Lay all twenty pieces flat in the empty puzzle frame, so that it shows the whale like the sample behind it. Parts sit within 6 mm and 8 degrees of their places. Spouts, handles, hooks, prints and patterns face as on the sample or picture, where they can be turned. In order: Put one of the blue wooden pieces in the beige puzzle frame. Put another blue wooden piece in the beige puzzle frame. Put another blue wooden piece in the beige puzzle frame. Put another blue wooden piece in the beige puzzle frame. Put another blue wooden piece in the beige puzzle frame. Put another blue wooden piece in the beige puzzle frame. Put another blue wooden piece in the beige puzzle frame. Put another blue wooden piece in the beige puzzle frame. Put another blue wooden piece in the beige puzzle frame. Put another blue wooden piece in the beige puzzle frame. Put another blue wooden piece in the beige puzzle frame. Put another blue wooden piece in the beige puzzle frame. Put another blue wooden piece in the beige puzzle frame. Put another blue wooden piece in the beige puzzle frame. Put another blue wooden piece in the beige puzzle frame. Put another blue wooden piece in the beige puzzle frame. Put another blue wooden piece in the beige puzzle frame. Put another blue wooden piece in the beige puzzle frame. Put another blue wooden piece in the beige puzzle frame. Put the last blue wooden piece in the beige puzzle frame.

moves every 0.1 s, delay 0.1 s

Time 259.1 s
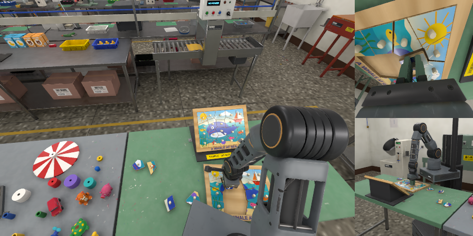C547 R561685311506600500505499600011e556553289

R499505501
R498505502
R498505503
R499504502
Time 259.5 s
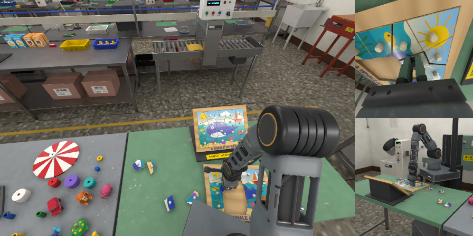C547 R560688311506600500505499600011e555555291

hold
hold
R500502501500500500511
hold
hold
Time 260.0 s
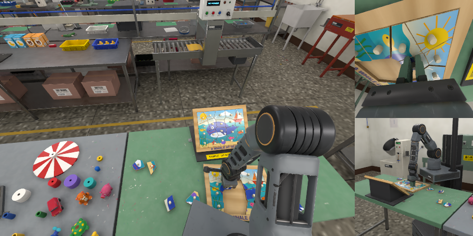C547 R560688312506600500505499600011e555556292

hold
hold
hold
hold
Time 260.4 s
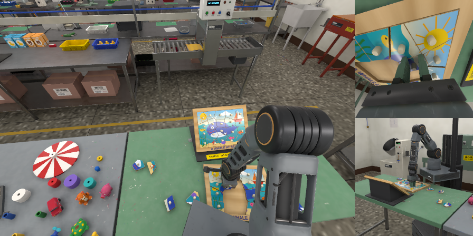C547 R560689312506600500505499600022e555556292

hold
R500492499
R499485500500501500512
R496479503500507500500
R490477508500513501500
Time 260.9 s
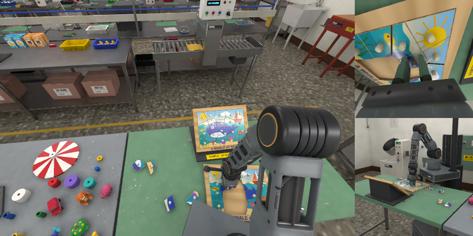C547 R560686312506600500506499600022e555554289

R479478515500520501500
R469482523500526501500
R462490528500528501500
R459497530500528501500
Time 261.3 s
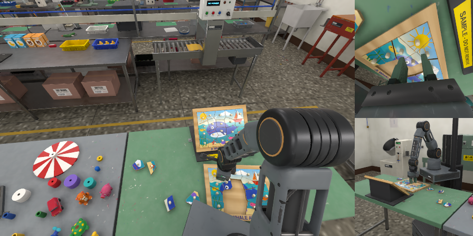C547 R552676318505600499534499594034e550549283

R458500531500528501500
R458500531501528501500
R459500531501528501500
R459501532501528501500
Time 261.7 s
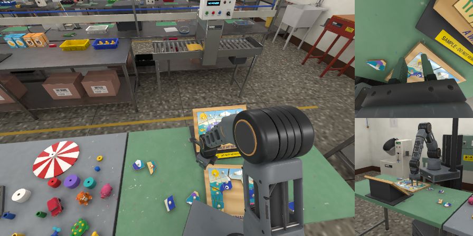C547 R534675331504600498570499572034e541554288

R459501532501528501500
R458500531501528501500
R458500531501528501500
R459500532501528501500
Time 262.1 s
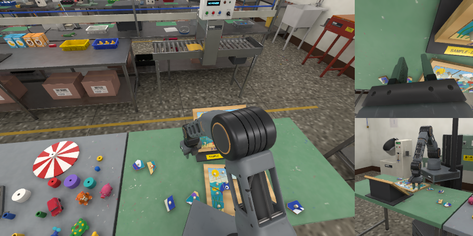C547 R513676347501600498595499531034e530563295

R459502532501529501500
R461503530501529500500
R468507525502528500500
R476510519502527500500
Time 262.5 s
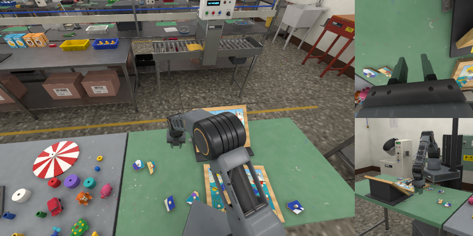C547 R497676359501600498600499494034e524572300

R486509511501521500500
R494507505501515501500
R498504502501508501500
hold
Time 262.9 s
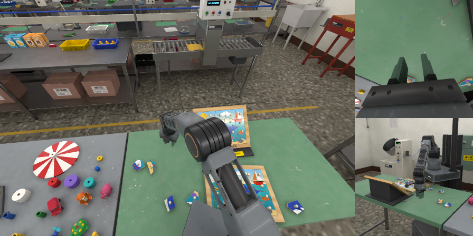C547 R490680364500600500593500462034e520580303

hold
hold
B496500503
B483500512
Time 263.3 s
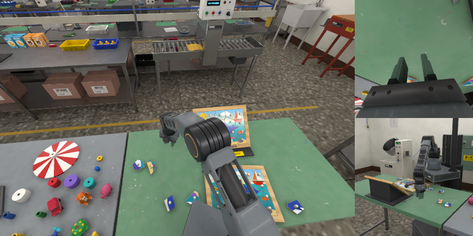C547 R490681364500600500592500460034e520580302

B467499524
B456499532
R499499498 B455499532
B462499526
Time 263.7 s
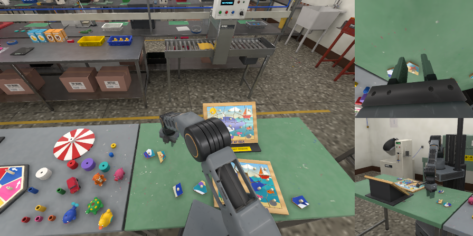C547 R490680365500600500592500460034e522580306

B475500517
hold
R502501502
hold
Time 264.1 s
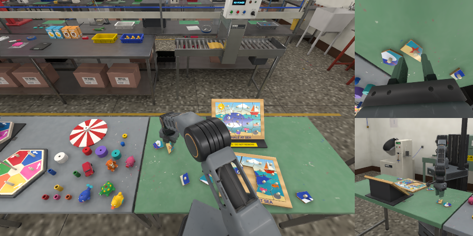C547 R490680365500600500592500460034e520580303

hold
hold
hold
hold
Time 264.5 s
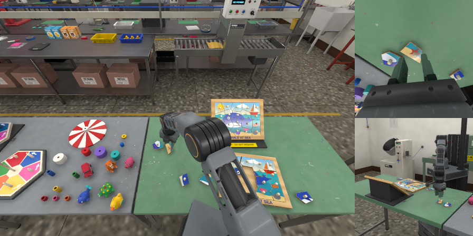C547 R490681364500600500592500460034e520580303

hold
R501506500
R501512500
R501515500
R501516500
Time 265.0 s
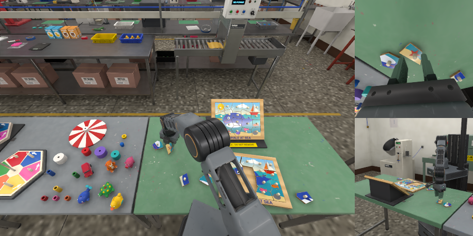C547 R490683364500600500592500460034e520581304

R501515499
R500512500500500500486
R500508500
R501505500
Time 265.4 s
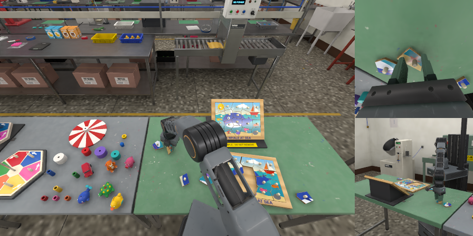C547 R491689364500600500592500460034e519585305

hold
hold
R500500500500500500480
hold
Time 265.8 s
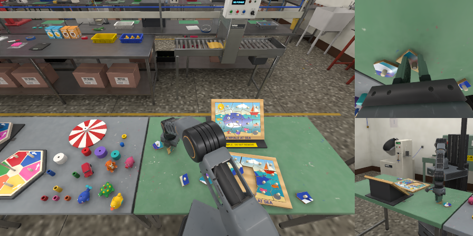C547 R491691364500600500592500460020e519586306

hold
hold
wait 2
R500494500
R501487499
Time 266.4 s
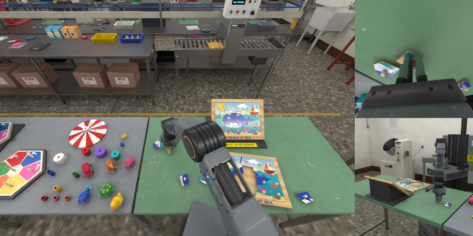C547 R491691364500600500592500460011e519586306

R504479497500497500500
R510474493500493500500
R521473485500489500500
R532476477500487500500
